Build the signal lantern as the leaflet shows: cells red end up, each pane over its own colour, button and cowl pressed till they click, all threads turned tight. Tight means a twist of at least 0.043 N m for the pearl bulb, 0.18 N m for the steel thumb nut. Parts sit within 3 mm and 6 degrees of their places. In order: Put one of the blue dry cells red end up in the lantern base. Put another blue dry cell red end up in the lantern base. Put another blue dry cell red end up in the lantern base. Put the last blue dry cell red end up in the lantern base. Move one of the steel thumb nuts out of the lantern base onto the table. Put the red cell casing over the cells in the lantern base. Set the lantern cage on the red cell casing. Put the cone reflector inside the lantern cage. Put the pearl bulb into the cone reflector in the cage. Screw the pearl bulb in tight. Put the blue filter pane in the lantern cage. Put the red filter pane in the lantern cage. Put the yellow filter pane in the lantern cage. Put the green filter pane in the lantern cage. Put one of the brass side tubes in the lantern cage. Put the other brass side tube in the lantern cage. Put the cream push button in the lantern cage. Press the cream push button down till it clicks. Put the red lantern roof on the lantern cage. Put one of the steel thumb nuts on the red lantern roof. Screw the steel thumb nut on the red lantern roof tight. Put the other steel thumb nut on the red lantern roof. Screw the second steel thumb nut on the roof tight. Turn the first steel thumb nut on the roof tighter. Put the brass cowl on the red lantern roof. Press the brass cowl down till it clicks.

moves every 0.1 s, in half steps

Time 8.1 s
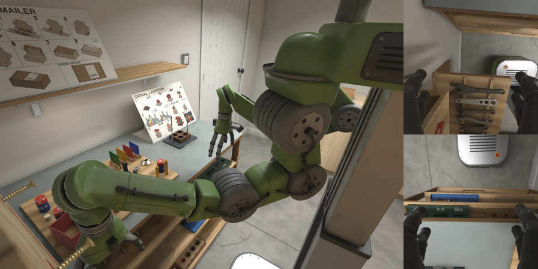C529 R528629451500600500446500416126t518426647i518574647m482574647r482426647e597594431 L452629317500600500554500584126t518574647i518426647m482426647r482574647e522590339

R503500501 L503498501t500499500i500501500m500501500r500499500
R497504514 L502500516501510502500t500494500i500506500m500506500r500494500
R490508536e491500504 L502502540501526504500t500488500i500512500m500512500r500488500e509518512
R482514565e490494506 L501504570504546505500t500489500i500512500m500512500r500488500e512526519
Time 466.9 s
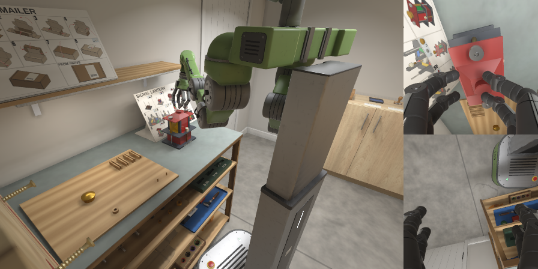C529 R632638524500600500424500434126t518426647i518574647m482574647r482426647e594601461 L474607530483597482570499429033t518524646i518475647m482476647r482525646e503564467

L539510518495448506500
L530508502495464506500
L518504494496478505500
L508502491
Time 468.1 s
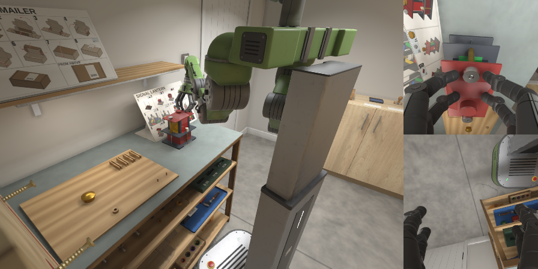C529 R632638523500600500424500435126t518426647i518574647m482574647r482426647e594600461 L479614531485596476585500447033t518524646i518475647m482476646r482525646e505566472

L500504497
hold
hold
L498500494499500498500t500498500i500503500m500502500r500498500
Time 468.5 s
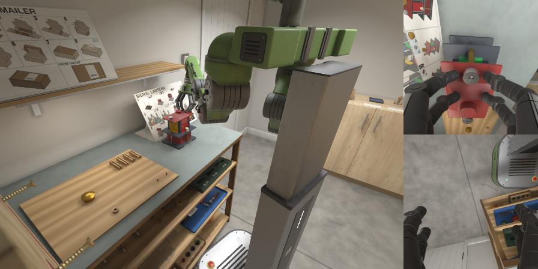C529 R632638523500600500424500435126t518426647i518574647m482574647r482426647e594600461 L479614531485596476585500447033t518524646i518475647m482476646r482525646e505567472

L500500493t500496500i500505500m500504500r500496500
Li500505500r500496500
Lt500496500i500505500m500504500r500496500
L498500494500502500500t500496500i500505500m500504500r500496500
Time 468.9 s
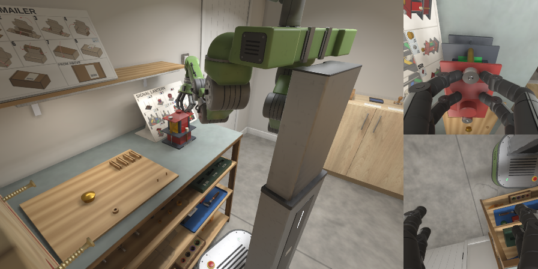C529 R632638523500600500424500435126t518426647i518574647m482574647r482426647e594600461 L479614531485596475584499446024t518520646i518480647m482479646r482520646e505566472

Lt500496500i500505500m500504500r500496500
Lt500499500i500500499r500496500
Lt500501500i500500499m500504500r500496500
Lr500496500
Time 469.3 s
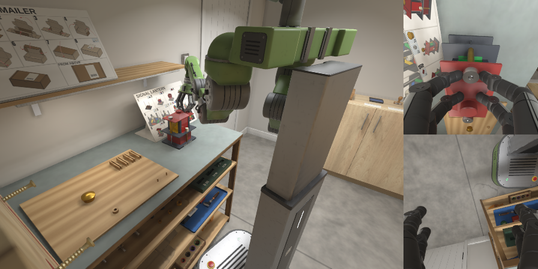C529 R632638523500600500424500435126t518426647i518574647m482574647r482426647e594600461 L479614531484596475584499446023t518519647i518480646m482483646r482516646e505566472

L499500496500502500500m500504501r500496500
Li500500501r500496500
L501500494502502499500m500504500r500496500
L501502494502502499500m500505500r500495500
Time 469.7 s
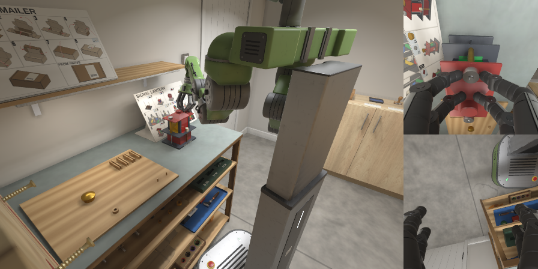C529 R632638523500600500424500435126t518426647i518574647m482574647r482426647e594600461 L479614531484596476583500444024t518520647i518480647m482486646r482511646e505567472

L499502496500504500500i500500499m500505500r500495500
Li500500499m500504500r500495500
Lm500505500r500495500
Lm500504500
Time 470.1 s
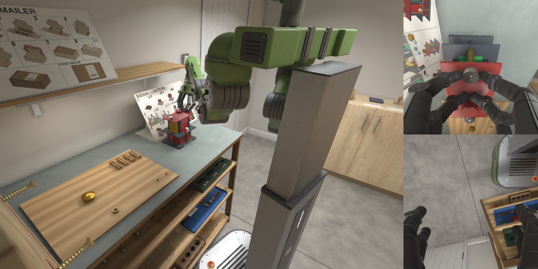C529 R632638523500600500424500435126t518426647i518574647m482574647r482426647e594600461 L479614531483596476582500443024t518520647i518480646m482491646r482506646e505567472

Lm500504500
Lt500499500i500501500m500501500
L499500496502502499500t500489496i500515495m500515493r500485492
L499502496502506499500t500480491i500528487m500527484r500473483
L498500497500516500500t500476488i500534482m500533478r500467477e504500495
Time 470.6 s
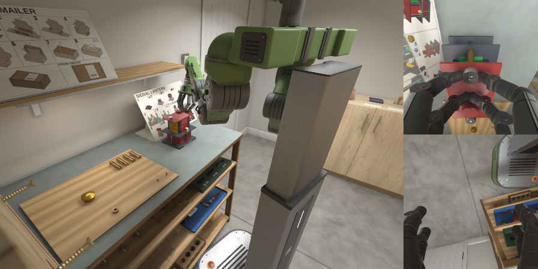C529 R632638523500600500424500435126t518426647i518574647m482574647r482426647e594600461 L479614531483596476581500441018t518517645i518483646m482494646r482504645e505567471

L498500497500530500500t500479491i500530485m500529482r500471481
L496498501502556499500t500478489i500533483m500531479r500468478
Re500504500 L494498505502590499500t500478490e514526469
L494498505500600500500e515528463
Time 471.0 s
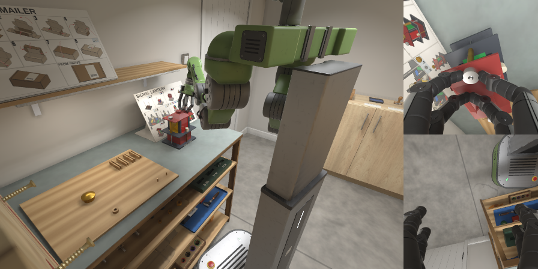C529 R632638523500600500424500435126t518426647i518574647m482574647r482426647e594600461 L478614532475596487545499410018t519516645i518483646m482494645r482503645e507570467

L496498505500586500500r500469479e511526469
L500498503500556500500
L500500500500526500500
hold
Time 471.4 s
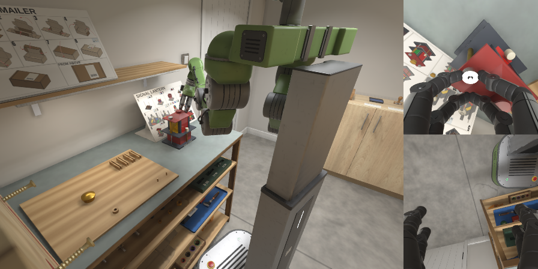C529 R632638523500600500424500435126t518426647i518574647m482574647r482426647e594601461 L477614534472596496513500401018t520516645i518482646m482494645r482503645e509574463

hold
L500498500500520500500
L500498500500536500500t498479490i501534482
L500500500501538502500
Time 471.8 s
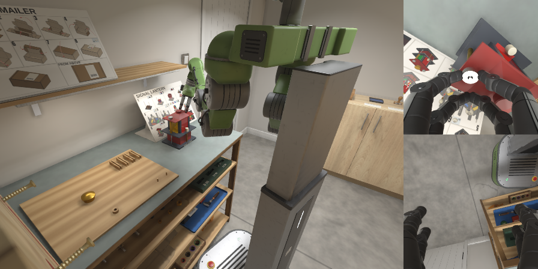C529 R632638523500600500424500435126t518426647i518574647m482574647r482426647e594601461 L477614534471596500498499400018t520516645i518482646m482494645r482503645e509575462

L500500500501530502500i501534482
L502498499500518500500i501534482
Li501534482
L500500497i502534482
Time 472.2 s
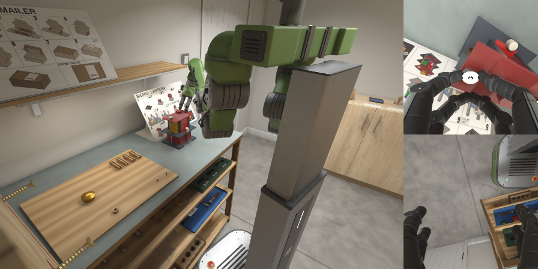C529 R632638523500600500424500435126t518426647i518574647m482574647r482426647e594601461 L477614535471596503488500401018t519516645i518482646m482494645r482503645e509576460

Li502534482
L500498497500504500500i502534482
L500500500500520500500i502534482
L500500500500536500500i502534482
L500498500500538500500i502534482
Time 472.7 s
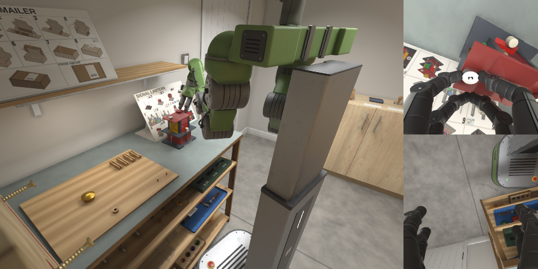C529 R632638523500600500424500435126t518426647i518574647m482574647r482426647e594601461 L477614535472596506477500403018t519516645i518482646m482494645r482503645e509577459

L500500500500530500500i502534481
Li502534481
L500498497502508499500i502534481
Li502534481
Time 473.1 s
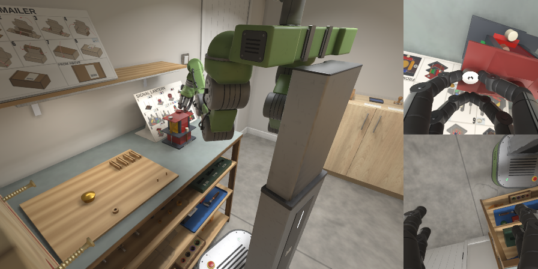C529 R632638523500600500424500435126t518426647i518574647m482574647r482426647e594601462 L478614536473596510464500407018t519516645i518482646m482494645r482503645e509579457

L500500497500502500500i503534481
Li503534481
Li503534481
L500498497500506500500i503534481
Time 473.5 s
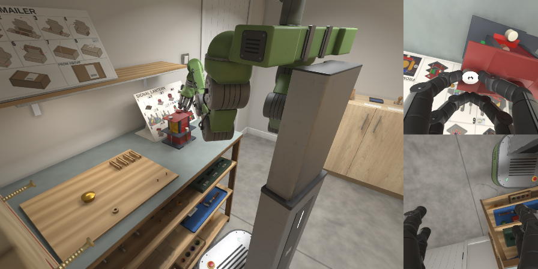C529 R632638523500600500424500435126t518426647i518574647m482574647r482426647e594601461 L478614536473596510465500406018t519516645i518482646m482494645r482503645e509578457

L500498500500522500500i503534481
L501500502500538500500i503534481
L501498502501540502500i503534481
L500498500501532502500i503534481
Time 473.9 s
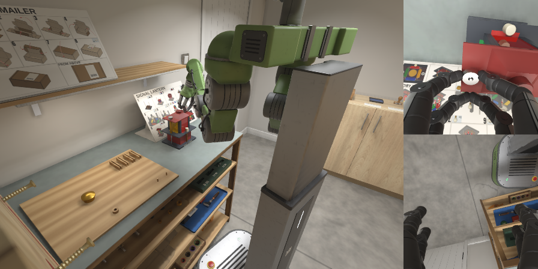C529 R632638523500600500424500435126t518426647i518574647m482574647r482426647e594601461 L479614536476596515447500415017t519516645i518483645m482494645r482503645e509580456

L496498501i503533482
L494498502500506500500i503532482
Li504532482
L493498500i504532482
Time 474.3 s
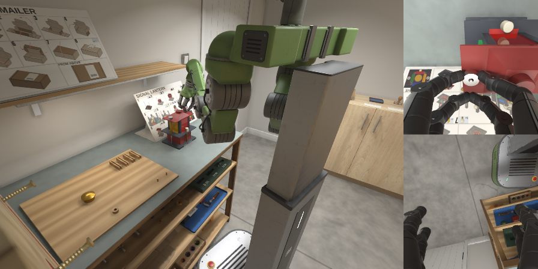C529 R632638523500600500424500435126t518426647i518574647m482574647r482426647e594601462 L479614536477596516441499419016t519516645i518484645m482494645r482503645e509580455

L499500498500500500500i504532482
Li504532482
Li504531482
Li504531483
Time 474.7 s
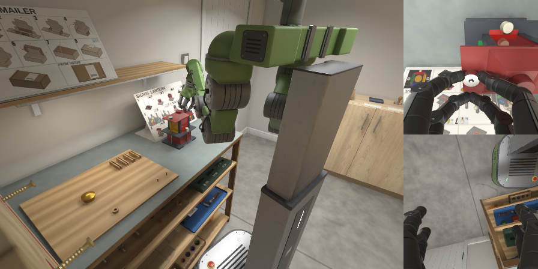C529 R632638523500600500424500435126t518426647i518574647m482574647r482426647e594601462 L479614536477596516441499419016t519516645i518485645m482494645r482503645e509580455

L499500498500500500500i504531483
Li504531483
hold
Lm500530479r500470478
Lt499480491i500529485m500528481r500472480
Lt500490496i500515494m500513492r500487492
Lt500501500i500501500m500497500r500503500
Li500499500m500495500r500505500
Lt500501500i500499500m500495501r500506501
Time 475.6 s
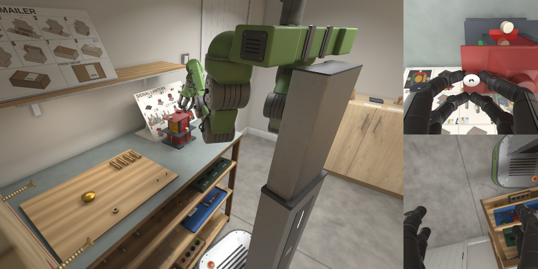C529 R632638523500600500424500435126t518426647i518574647m482574647r482426647e594601462 L479614536477596516441499419020t519518646i518483645m482490645r482507645e509580455

Lt500501500i500498500m500495501
Lt500503500i500497500r500504501
Lt500508500i500492500m500489500r500511500
Lt499510501i500492501m500488501r500515501
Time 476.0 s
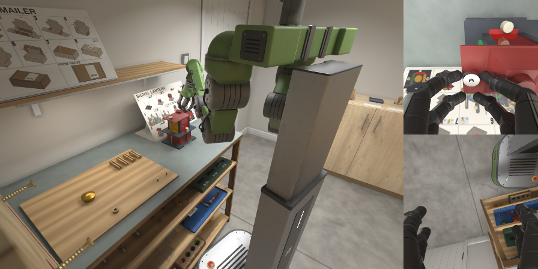C529 R632638523500600500424500435126t518426647i518574647m482574647r482426647e594601462 L479614536477596516441499419028t519522645i518478645m482483646r482514646e509580455

Lt499510501i500495501
Lt499510502i500500501
Lm500498500r500503500
L498500494t500509502
Lt500509502
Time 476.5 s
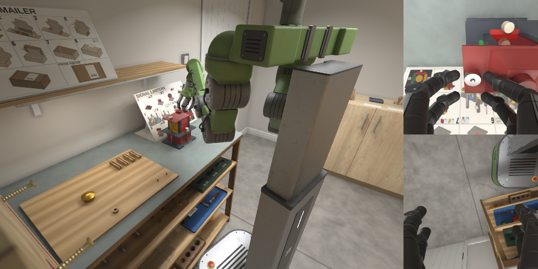C529 R632638523500600500424500435126t518426647i518574647m482574647r482426647e594601461 L480614537477596516441499419034t518526646i518476647m482476647r482525646e509580455

Lt500510502
Lt501513502i500497500m500498500r500502500
L494494495t501520501i500492500m500492500r500508500
L490484497503500500500t501522501i500492500r500507500
L488472491t500521501
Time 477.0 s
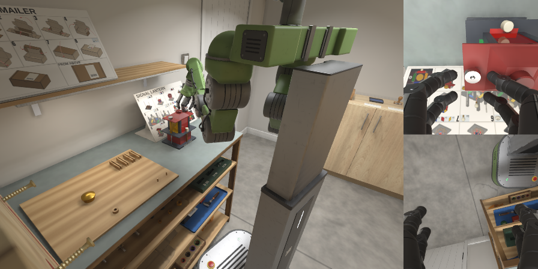C529 R632638524500600500424500435126t518426647i518574647m482574647r482426647e594601461 L479612537477596516441500419048t519534646i518471647m482470647r482530647e508579455

L487464483500500500500t500517500
L479462466499500498500
L469466450498500497500t500506500
L458478426496500495500t500507501
